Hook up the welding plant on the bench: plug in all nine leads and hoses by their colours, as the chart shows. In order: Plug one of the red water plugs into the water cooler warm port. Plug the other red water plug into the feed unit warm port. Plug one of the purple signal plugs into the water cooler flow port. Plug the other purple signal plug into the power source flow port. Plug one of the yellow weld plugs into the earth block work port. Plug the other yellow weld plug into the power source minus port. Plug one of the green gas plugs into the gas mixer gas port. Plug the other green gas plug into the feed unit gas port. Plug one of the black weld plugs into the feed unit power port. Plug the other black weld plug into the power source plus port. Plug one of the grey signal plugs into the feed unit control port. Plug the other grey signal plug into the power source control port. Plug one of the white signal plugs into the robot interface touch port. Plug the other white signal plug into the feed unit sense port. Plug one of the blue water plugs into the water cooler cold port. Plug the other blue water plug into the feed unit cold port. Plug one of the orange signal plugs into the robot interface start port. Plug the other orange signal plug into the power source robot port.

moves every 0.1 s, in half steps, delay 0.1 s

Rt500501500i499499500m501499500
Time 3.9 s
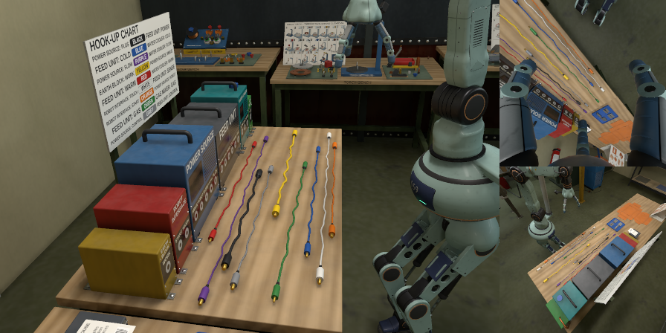C528 R574565523500600499517499401142t500418647i571541647m429541647e653518556

Rt500502500i495497501m505497501
Rt500516505i481489506m519489506
Rt500517505i481489505m519489505
Rt500516504i481489504m519489504
Rt500509501i481489502m519489502
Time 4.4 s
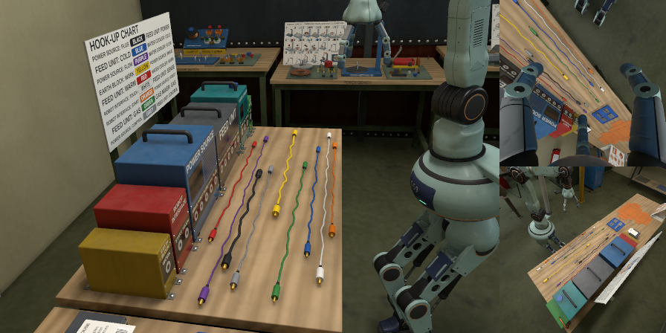C528 R574565523500600499517499401118t500431651i557533651m443533651e653518556

Rt500506500i481489500m519489500
Rt500506500i481489499m519489499
Rt500507499i481489497m519489497
Rt500509498i483491497m517491497
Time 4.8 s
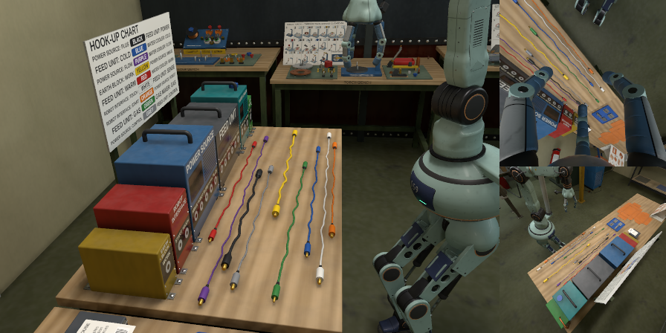C528 R574565523500600499517499401072t500442652i532519652m468518652e653518556

Rt500510498i485492497m515492497
Rt500512497i487492497m513492497
Rt500511497i488493497m512493497
hold
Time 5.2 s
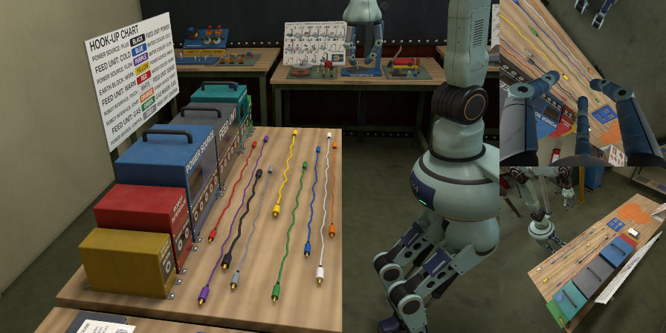C528 R574565523500600499517499401036t500455649i515509649m485509649e653518556

B504501496
B515504484
B529508469
B541511455
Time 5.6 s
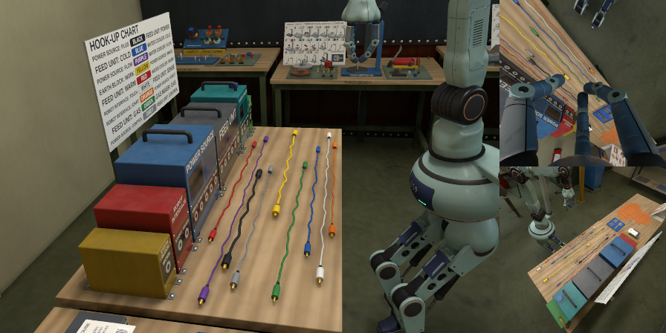C528 R570565525500600499513499401023t500461647i508505647m492505647e647518554

B550513446
B555514441
B556514440
B552513443
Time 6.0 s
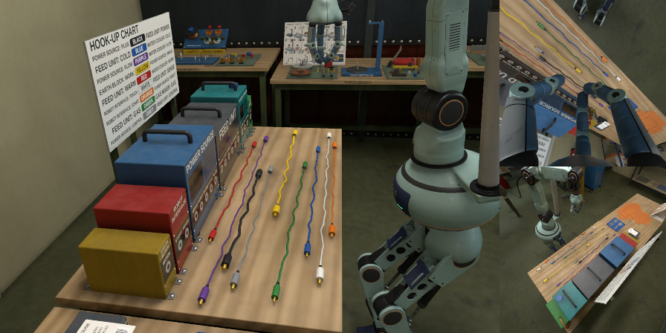C528 R544565530500600499497499400023t500461647i508505647m492505647e624518546

B545511451
B533508463
B520505477
hold
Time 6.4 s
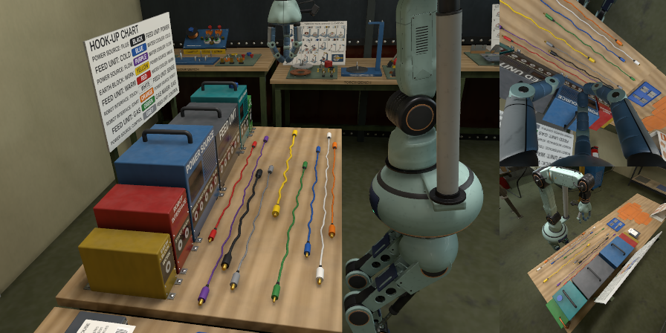C528 R523566538501600499483499401023t500461647i508505647m492505647e608518543

hold
hold
hold
hold
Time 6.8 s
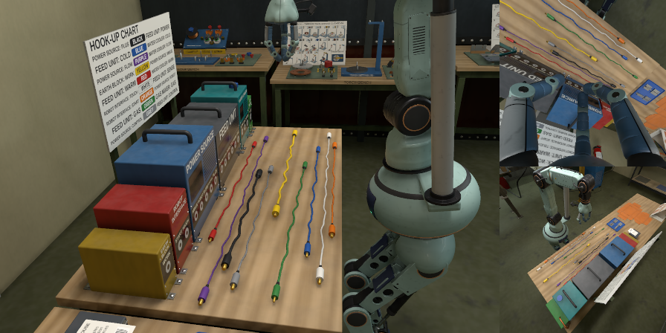C528 R524565539500600499483499402023t500461647i508505647m492505647e609518543

hold
hold
hold
R500504500
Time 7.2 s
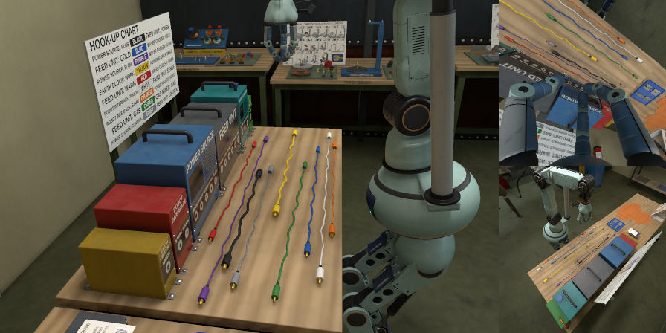C528 R524565539500600499483499402023t500461647i508505647m492505647e609518543

R500516500e500514500
R500528500e498530501
R502536499e498542501
R502542499e500542500
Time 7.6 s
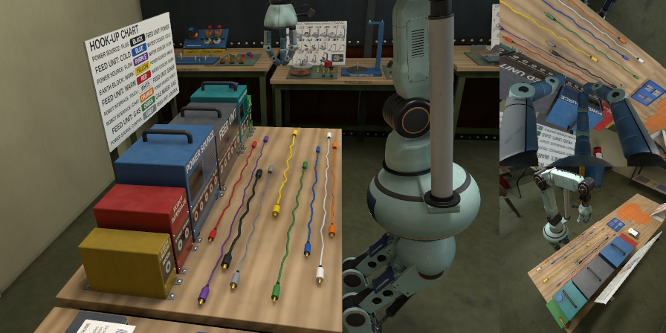C528 R523570539500600499483499402023t500461647i508505647m492505647e609523543

R500552500e500542500
R498548501e500542500
R498542501e498540501
R500538500e498540501
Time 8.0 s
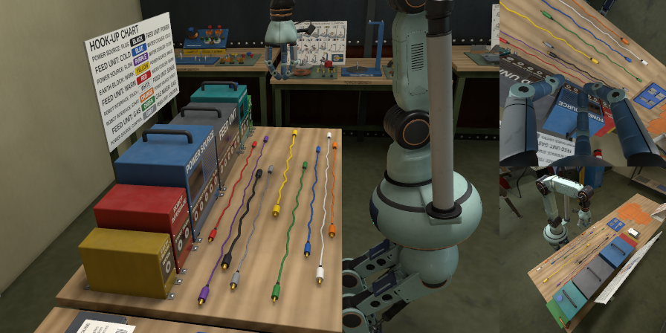C528 R523580539500600499483499402023t500461647i508505647m492505647e609530544

R500542500e498540501
R498544501e498540501
R498542501e498540501
R500538500e498540501
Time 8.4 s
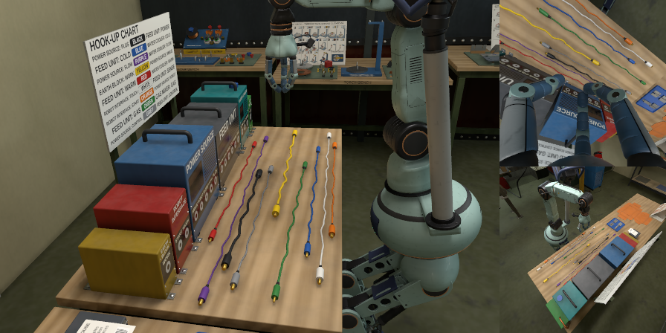C528 R523589539500600499483499402023t500461647i508505647m492505647e609539544

R500542500e499542503
R500546500e499542503
R500540500e497542504
R500540500e497544504
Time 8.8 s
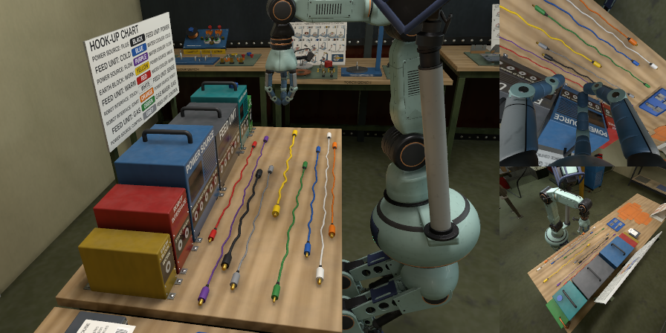C528 R523598539500600499483499402023t500461647i508505647m492505647e609548544

R500542500e497544504
R500540500e497544504
R500532500e497544504
R502520499e497536504
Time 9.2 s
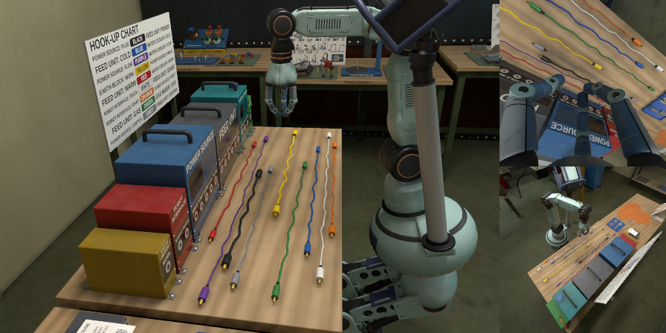C528 R523608539500600499483499402023t500461647i508505647m492505647e609560545

Re499520503
hold
hold
hold
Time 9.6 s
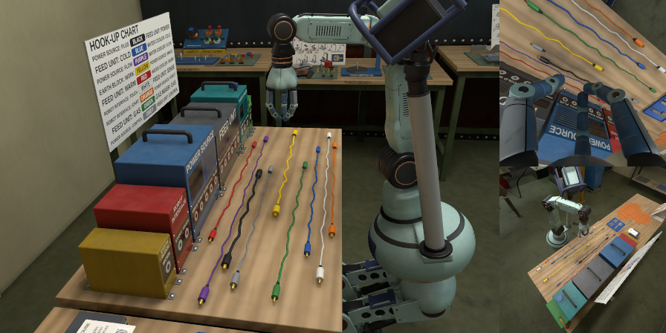C528 R523610539500600499483499402023t500461647i508505647m492505647e608563546

hold
hold
E497512
E492531
E488546
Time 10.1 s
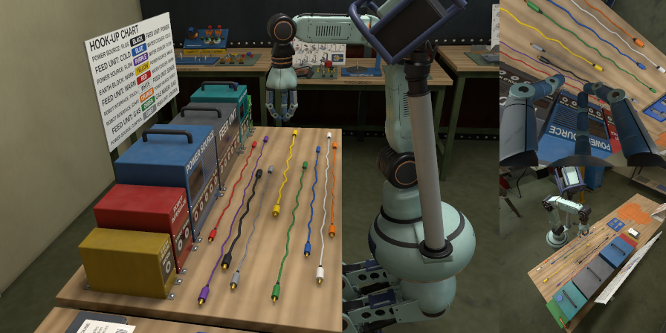C528 R523610539500600499483499402023t500461647i508505647m492505647e608563546

E489543
hold
hold
hold
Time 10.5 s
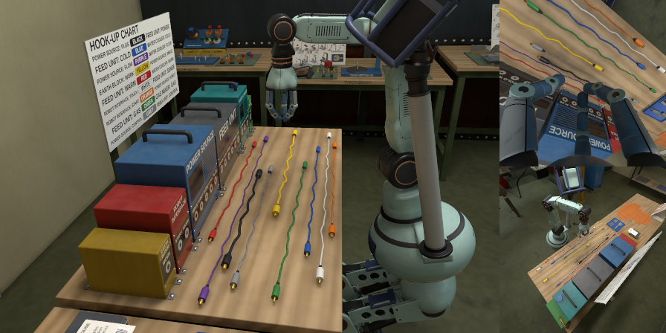C528 R523610539500600499483499402023t500461647i508505647m492505647e608563546

hold
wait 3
R496508514499506503500
R492516533500514504500
R487524549500522504500
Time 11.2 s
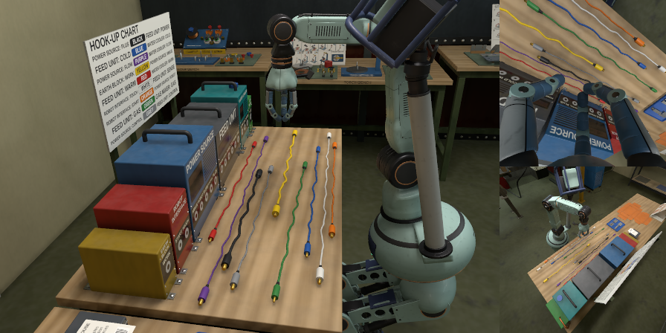C528 R523611541499600499479499402023t500461647i508505647m492505647e609563545

R485530560500528507500
R482534568501532509500
R482536576503534510500
R480536577503534510500
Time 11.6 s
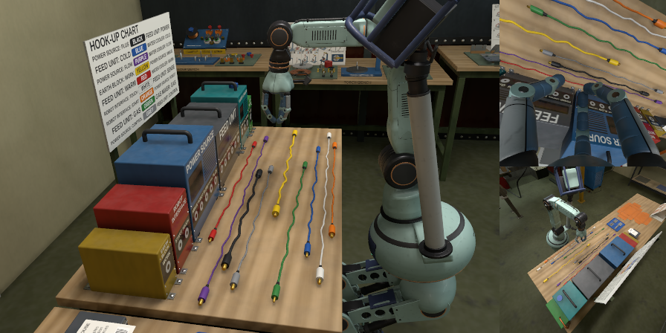C528 R519618555494600499458497409023t500461647i508505647m492505647e608563542

R480538577503536510500
R480538577504536511500
R482538576506534510500
R482538576505534509500
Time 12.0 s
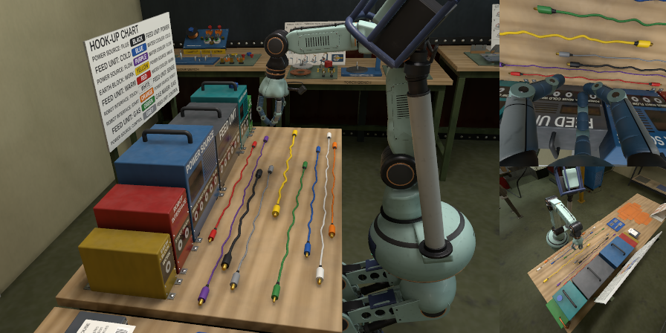C528 R515625570487599503438494421023t500461647i508505647m492505647e605563541

R480538577505536509500
R480538577508536509500
R480538579510536508500
R480538577509534507500
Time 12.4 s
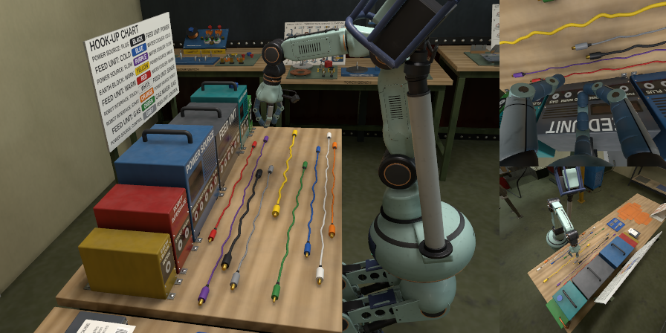C528 R510634587483598510420492440023t500461647i508505647m492505647e599564543

R479538575507534508500
R480538577510534508500
R480538579510534508500
R479538578509536507500
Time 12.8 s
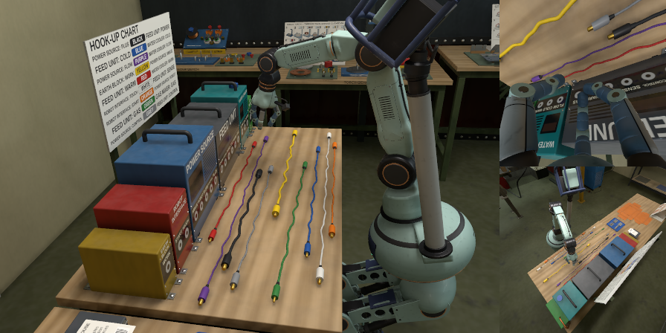C528 R505643607482596521407490466023t500461647i508505647m492505647e588567549

R479540578510536506500
R479540578512534505500
R480538577510534506500
R479538578510534506500
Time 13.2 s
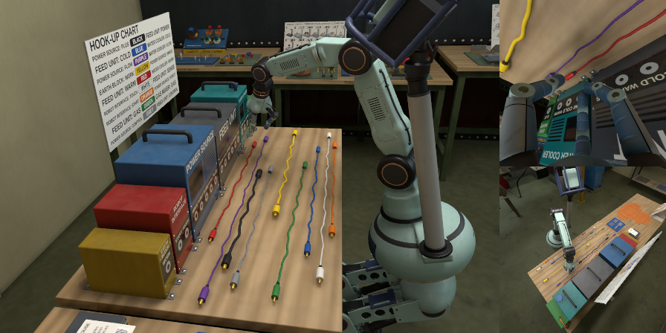C528 R501651622485594531401488488023t500461647i508505647m492505647e580571555

R479540575511534503500
R481546567511532503500
R484552556508526502500
R489550532505514501500
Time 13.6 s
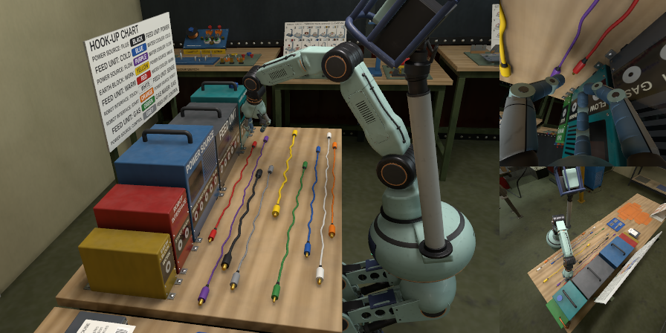C528 R497661640493591540402486515023t500461647i508505647m492505647e567580566

R495542512
R500524500
hold
hold
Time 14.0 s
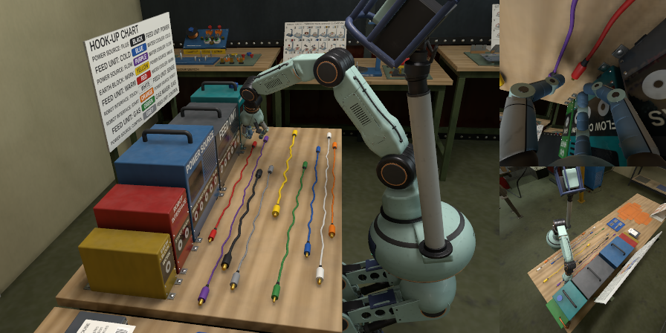C528 R496668643494590542403485518023t500461647i508505647m492505647e565582568

hold
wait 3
R494514497
R487528494501502502500
R490536494
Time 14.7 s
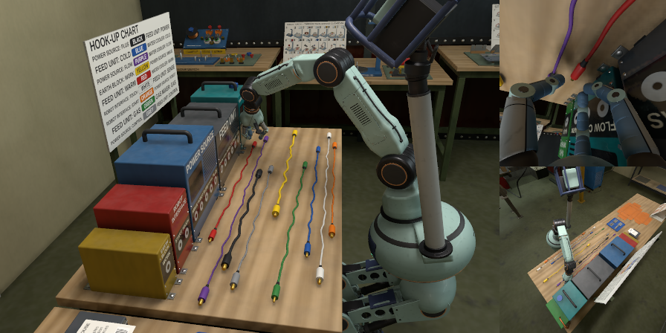C528 R495670643494590543403485518023t500461647i508505647m492505647e564583568

R497534499
R498528501
R500520500
R500512500
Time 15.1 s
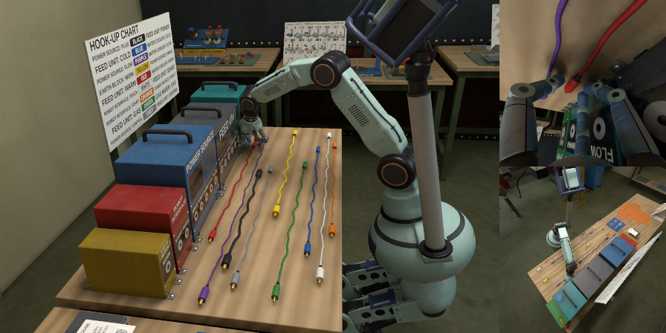C528 R494677642493590543403484519023t500461647i508505647m492505647e562585569

hold
Rt500499500
Rt500499499
Rt500505500i495497500m505497500
R500502500t500504500
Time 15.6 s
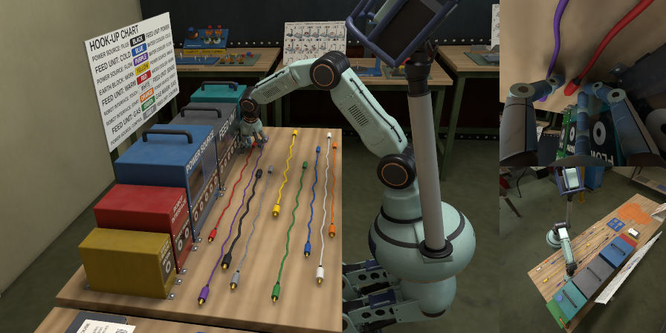C528 R494677642493590543403484519023t500461646i508505647m492505647e562585569

hold
Rt500504500
Rt500504501
Rt500504500
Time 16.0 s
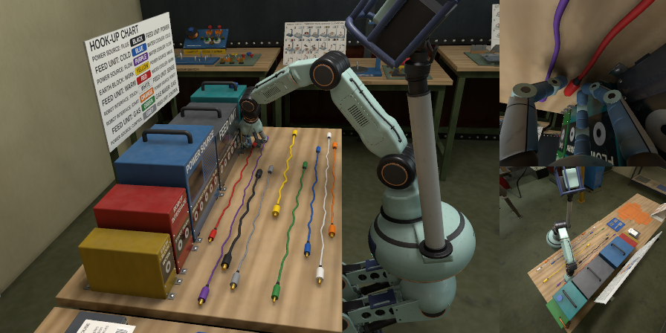C528 R494677642493590543403484519016t500466646i507503648m493503648e562585569

Rt500505500
Rt500506500
hold
Rt500505500
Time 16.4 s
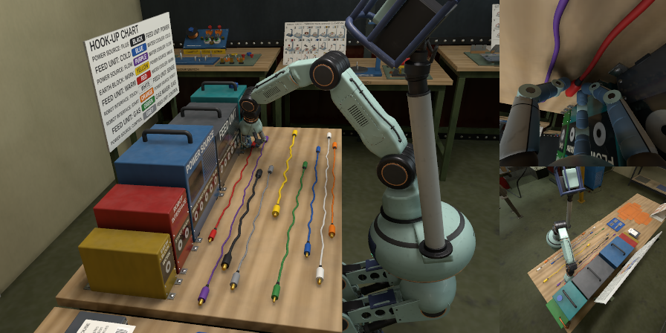C528 R494677642493590543403484519012t500472647i507503648m493503648e562585569

Rt500506498i489495494m511495494
Rt500517492i476487482m524487482
R498502501t500526486i466481468m534481468
Rt500528484i464480464m536481464
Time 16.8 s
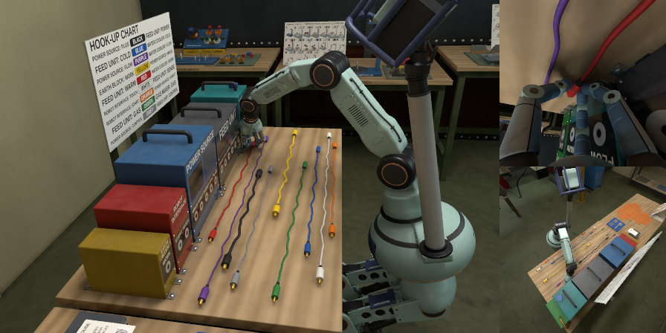C528 R494677642493590543403484519008t500476646i505502647m495501647e562585569

R500498500t500527485
R500480500i464480465m536481465
R500460500
R502442503500492500500
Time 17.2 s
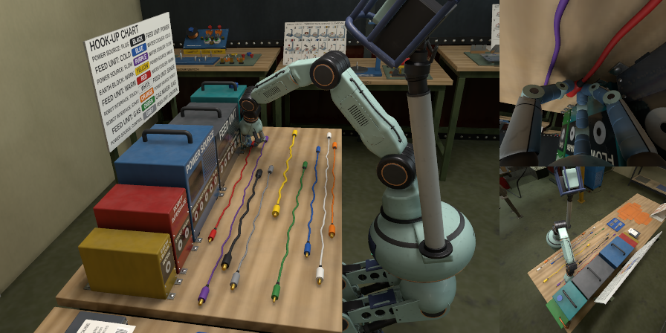C528 R494676642493590543403484519006t500477645i505502647m495501647e563584569

R507436508499482498500
R512448512499472498500
R514464515500466500500
R515472517500464500500
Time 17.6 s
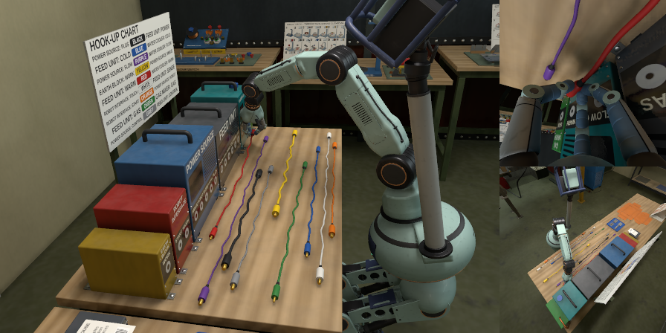C528 R496663644487590541401484503006t500477645i505502647m495501647e569579567

R515472517499464498500
R515472517500464500500
R515474517500464500500
R515478517500464500500
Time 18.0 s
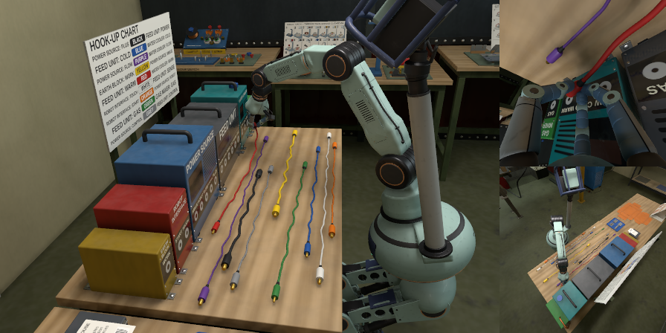C528 R498657647477590537404484479006t500477645i505503647m495501647e573577567

R516482519500464500500
R517484518502464499500
R517488518502464499500
R516492519499464498500
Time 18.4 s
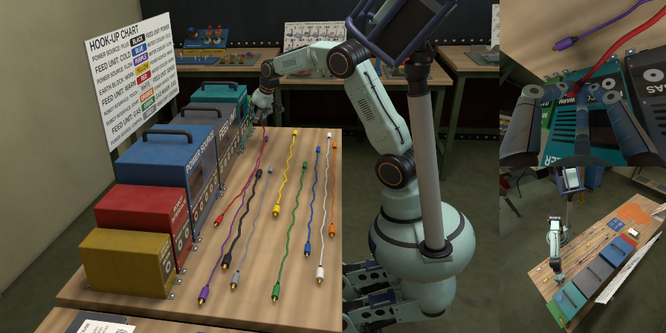C528 R502653651467590529415484450006t500477645i505503647m495501647e577576569

R516496519499464498500t500525487
R516500519500462500500
R517502518500462500500
R518506519500464500500
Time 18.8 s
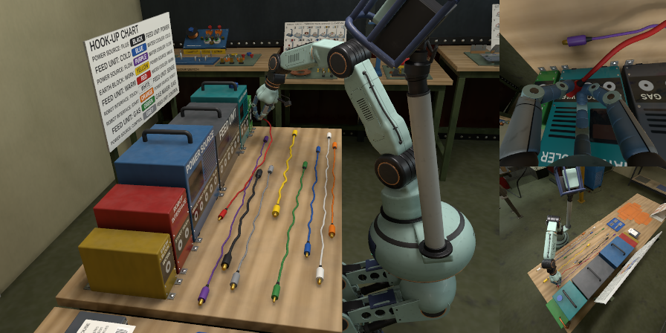C528 R505652655461590520429485431006t500477645i505503647m495501647e577577573

R516510519500464500500
R517514520499464498500
R517514520499464498500
R517514520500464500500
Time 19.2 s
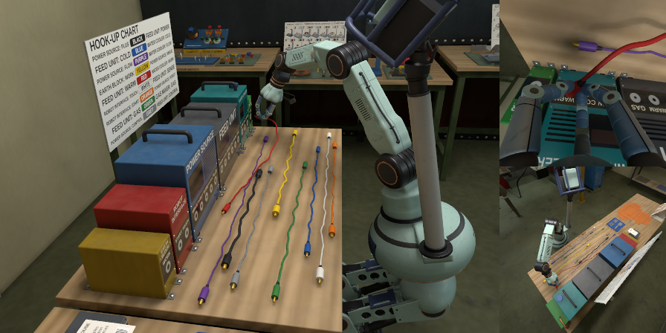C528 R509654659458590507454485413006t500477645i505503647m495501647e577582582

R514516520500466500500
R507522519500468500500
R498528520500472500500
R483530515500482500500
